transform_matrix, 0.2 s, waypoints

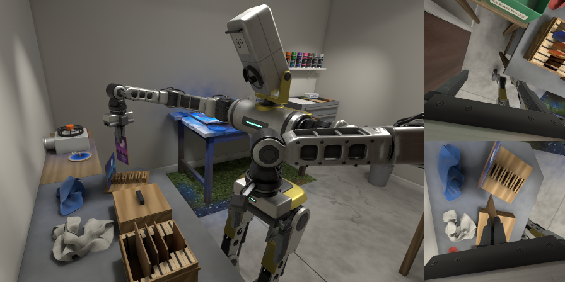R 430 -463 277, 0 -1 -100, -97 -22 0, 3. L 400 280 280, 0 0 -100, 0 -100 0, 110. Base. Camera 737 530 650, -59 -72 -35, -78 62 4
right matrix: 0.223 -0.975 0.004 0.430 -0.975 -0.223 -0.007 -0.463 0.007 -0.002 -1.000 0.277; gripper: 0.003
left matrix: 1.000 -0.001 0.000 0.400 -0.001 -1.000 0.000 0.280 0.000 0.000 -1.000 0.280; gripper: 0.110
base: 0.000 0.000 0.000

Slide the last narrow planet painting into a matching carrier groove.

right matrix: 0.518 -0.856 -0.002 0.434 -0.856 -0.518 0.003 -0.408 -0.004 0.000 -1.000 0.277; gripper: 0.000
left matrix: 1.000 -0.001 0.000 0.400 -0.001 -1.000 -0.001 0.280 0.000 0.001 -1.000 0.281
